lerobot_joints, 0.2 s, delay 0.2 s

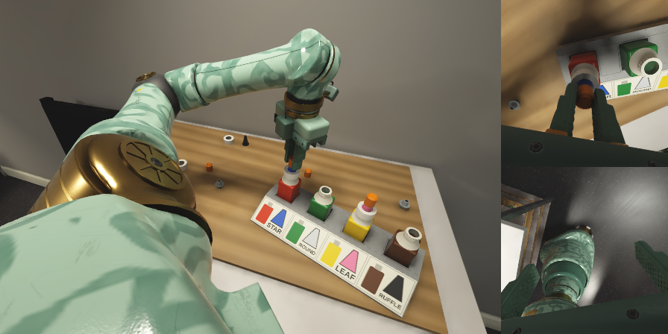R joints 144 70 -113 123 -109 122 -158, 366 -319 267, 0 1 -100, -22 -98 -1, 110. L joints 50 77 -29 123 140 -136 91, 374 387 160, 0 1 -100, -1 -100 -1, 18. Torso joints 314. Base. Head 63 42. Camera 113 75 497, 33 66 -67, 89 -45 0
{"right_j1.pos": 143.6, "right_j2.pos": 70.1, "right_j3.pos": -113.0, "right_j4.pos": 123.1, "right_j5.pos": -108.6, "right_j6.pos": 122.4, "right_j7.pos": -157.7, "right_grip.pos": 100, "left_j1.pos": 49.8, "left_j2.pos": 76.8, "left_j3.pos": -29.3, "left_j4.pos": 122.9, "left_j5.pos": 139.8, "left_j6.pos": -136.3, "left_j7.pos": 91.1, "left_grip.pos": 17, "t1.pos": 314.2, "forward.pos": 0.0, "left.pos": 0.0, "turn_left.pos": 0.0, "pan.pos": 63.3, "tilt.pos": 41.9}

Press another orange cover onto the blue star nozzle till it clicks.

{"right_j1.pos": 143.6, "right_j2.pos": 70.1, "right_j3.pos": -113.0, "right_j4.pos": 123.1, "right_j5.pos": -108.6, "right_j6.pos": 122.3, "right_j7.pos": -157.6, "right_grip.pos": 100, "left_j1.pos": 48.3, "left_j2.pos": 77.0, "left_j3.pos": -28.7, "left_j4.pos": 123.1, "left_j5.pos": 138.4, "left_j6.pos": -135.1, "left_j7.pos": 90.1, "left_grip.pos": 0, "t1.pos": 314.4, "forward.pos": 0.0, "left.pos": 0.0, "turn_left.pos": 0.0, "pan.pos": 63.2, "tilt.pos": 41.9}
